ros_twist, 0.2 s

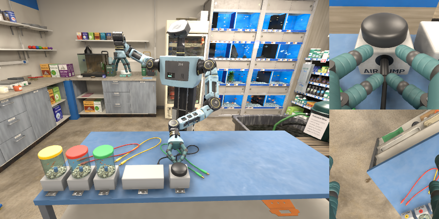R 338 -346 1281, 0 0 -100, 0 100 0, 112, tips 19 -66 131, 19 66 131, -19 66 131, -19 -66 131. L 643 250 920, 82 47 -33, 50 -87 0, 24, tips 19 20 131, 19 -20 131, -19 -8 127, -19 10 127. Base. Camera 1211 472 1411, -83 -43 -35, -47 88 1

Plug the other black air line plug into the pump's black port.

right_twist: {linear: {x: -0.002, y: -0.001, z: 0.001}, angular: {x: 0.00, y: 0.00, z: 0.00}}
right_gripper: {position: 0.112}
right_thumb: {thumb_x: 0.000, thumb_y: 0.000, thumb_z: 0.000}
right_index: {index_x: 0.000, index_y: 0.000, index_z: 0.000}
right_middle: {middle_x: 0.000, middle_y: 0.000, middle_z: 0.000}
right_ring: {ring_x: 0.000, ring_y: 0.000, ring_z: 0.000}
left_twist: {linear: {x: -0.002, y: -0.003, z: 0.001}, angular: {x: 0.00, y: 0.00, z: 0.00}}
left_gripper: {position: 0.024}
left_thumb: {thumb_x: 0.000, thumb_y: 0.000, thumb_z: 0.000}
left_index: {index_x: 0.000, index_y: 0.000, index_z: 0.000}
left_middle: {middle_x: 0.000, middle_y: 0.000, middle_z: 0.000}
left_ring: {ring_x: 0.000, ring_y: 0.000, ring_z: 0.000}
cmd_vel: {linear: {x: 0.000, y: 0.000}, angular: {z: 0.00}}
